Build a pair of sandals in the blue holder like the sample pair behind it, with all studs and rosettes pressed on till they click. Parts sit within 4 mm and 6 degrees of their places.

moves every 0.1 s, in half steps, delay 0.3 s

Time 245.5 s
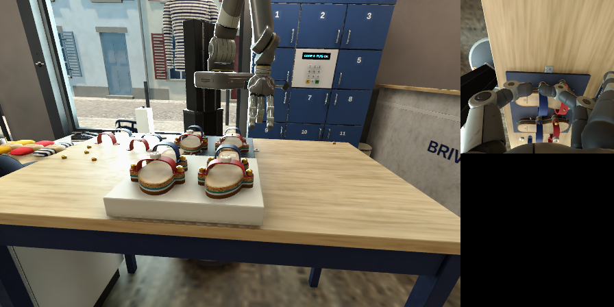C521 R534546454499600497494497400004t500482656i530622660m500510656r470620661e515392504

R606512520496500498500
R606512520494500498500
R604510520r500504496
R604510520496500500500r500503497
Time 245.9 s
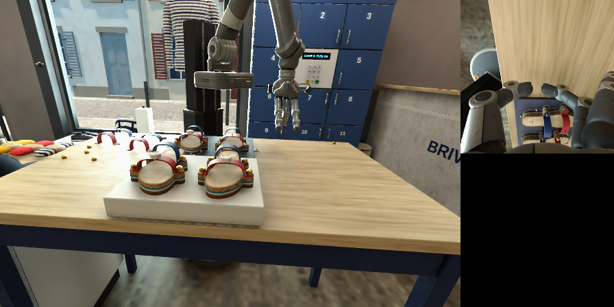C521 R558549459499600494495494400015t500480658i530624658m500518660r470622660e529396507

R606512520496500498500
R606514520496500498500
R606512518496500498500
R606514520496500498500r500503497
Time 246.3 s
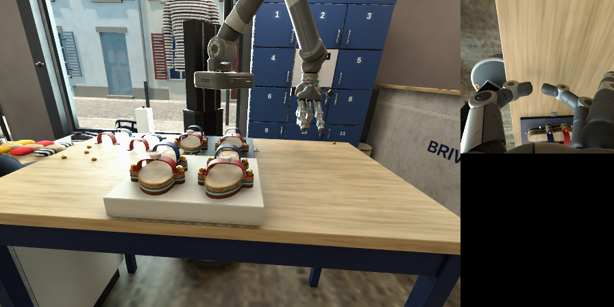C521 R581551463499600491495491401015t500479658i530624658m500518660r470621660e542402512

R602516520496500498500
R592520517496500500500
R577522514496500500500r500503497
R547524508
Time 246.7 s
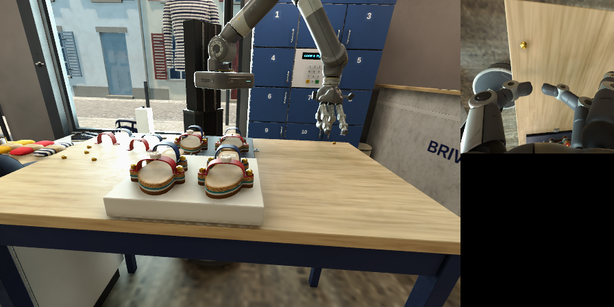C521 R607555468499599488494488401016t500479658i530624658m500518660r470620661e555412517

R520524504r500503497
R504516500r500506495
R500506500
Rr500505496
